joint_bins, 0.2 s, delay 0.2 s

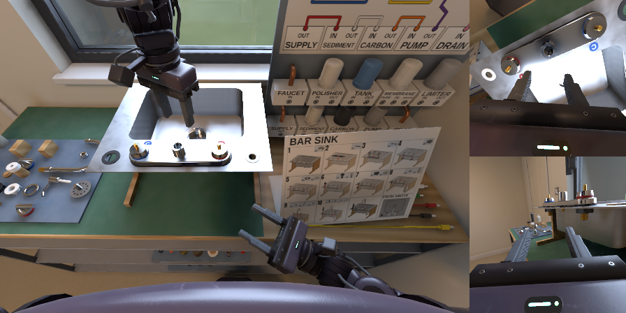R joints -30 62 -38 130 10 34 21, 287 -38 184, 46 86 20, 88 -47 0, 57. L joints 142 24 -126 101 -71 44 -50, 470 126 339, -1 0 -100, 49 87 -1, 52. Torso joints 763. Base. Head 0 53. Camera 127 -1 646, 60 0 -80, 0 -100 0

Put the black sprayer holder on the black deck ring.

128 128 128 128 128 128 128 133 134 142 111 124 122 125 101 122 128 128 128 128 128 128
